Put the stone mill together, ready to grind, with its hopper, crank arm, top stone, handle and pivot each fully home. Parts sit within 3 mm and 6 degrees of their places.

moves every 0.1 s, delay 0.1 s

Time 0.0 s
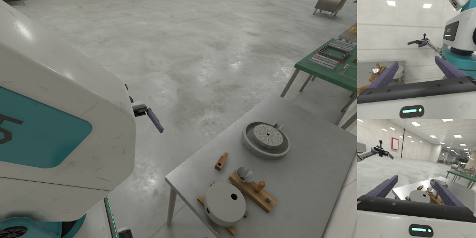C543 R548635287503507600600493497128e493669182 L482632370556507417419483444128e396663380

hold
B500500502
B500500507
B500500514
B500500522
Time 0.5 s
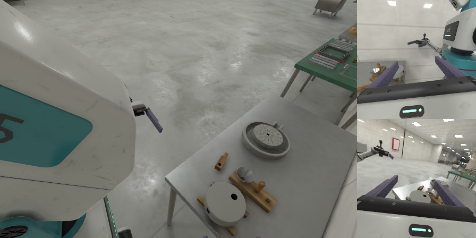C543 R548635289501507600600493500128e495669183 L479632370557507418420483442128e394663379

B500500529
R500500501 B500500536
L499500500 B500500542
B500500548
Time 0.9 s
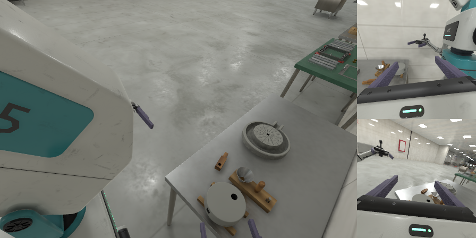C543 R546635301490507599599493511128e505669190 L469632374566507425427483434128e383663373

B500500554
B500500559
B500500563
B500500568
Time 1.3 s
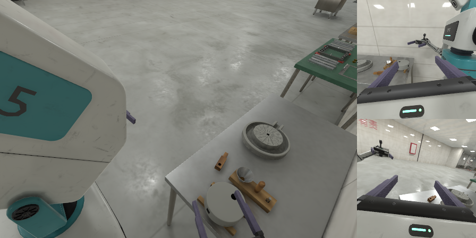C543 R539635320472507596596493528128e519669203 L450632378578507438440483422128e366663361

B500500572
R499500500 L499500500 B500500575
B500500577
B500500579
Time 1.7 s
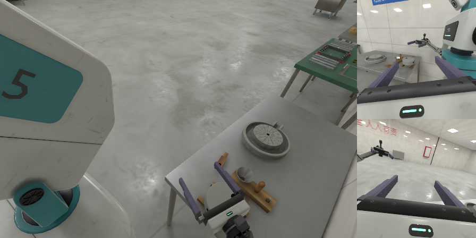C543 R527636339453507588588493547128e530669218 L428632378589507455457483411128e352663347

B500500581
B500500582
L500500500500500500500 B500500581
B500500581
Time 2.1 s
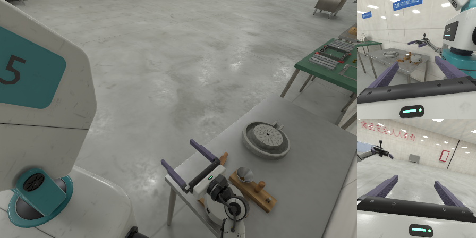C543 R506635361430507571571493570128e543669249 L400632371598507483484483403128e333663316

B500500580
B500500578
B500500575
B500500572
